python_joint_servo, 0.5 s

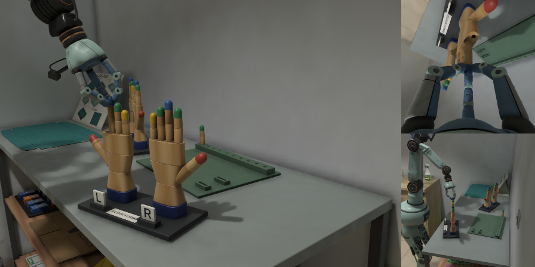R joints -3 -6 135 -37 33 14, 375 -65 264, 32 -31 -89, 92 33 22, 11, tips 0 -13 145, 10 9 145, -12 8 145. Torso joints 313. Base. Camera 24 -882 372, 59 78 -22, 79 -61 -3
arm.servo_j([-0.045, -0.112, 2.349, -0.642, 0.583, 0.243])
arm.gripper.move(0.011)
arm.move_thumb(0.000, -0.013, 0.145)
arm.move_index(0.010, 0.009, 0.145)
arm.move_middle(-0.012, 0.008, 0.145)
torso.move(0.313)
base.move(0.000, 0.000, 0.000)

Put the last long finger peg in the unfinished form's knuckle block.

arm.servo_j([-0.039, -0.113, 2.342, -0.623, 0.594, 0.222])
arm.gripper.move(0.000)
arm.move_thumb(0.000, -0.006, 0.142)
arm.move_index(0.001, 0.003, 0.141)
arm.move_middle(-0.003, 0.002, 0.141)
